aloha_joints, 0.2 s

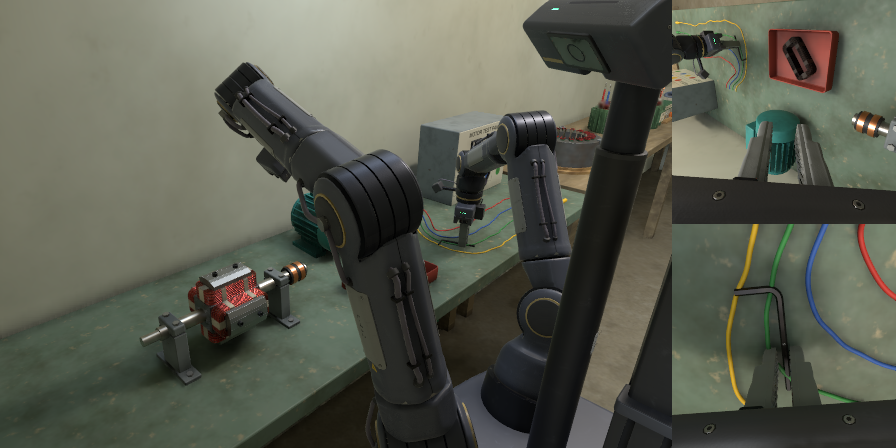R joints -3 27 -49 85 5 63 117, 420 -486 12, 0 0 -100, 35 -94 0, 10. L joints -42 15 -28 69 28 88 14, 437 44 320, 6 -68 -73, 6 73 -68, 20. Torso joints 317. Base. Camera -178 607 599, 65 -64 -41, -70 -71 1
[-0.733, 0.259, -0.490, 1.202, 0.486, 1.537, 0.240, 0.18, -0.054, 0.465, -0.858, 1.480, 0.091, 1.107, 2.050, 0.09, 0.317, 0.000, 0.000, 0.000]

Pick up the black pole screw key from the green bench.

[-0.733, 0.260, -0.490, 1.201, 0.486, 1.537, 0.240, 0.18, -0.051, 0.469, -0.856, 1.476, 0.093, 1.108, 2.049, 0.00, 0.317, 0.000, 0.000, 0.000]
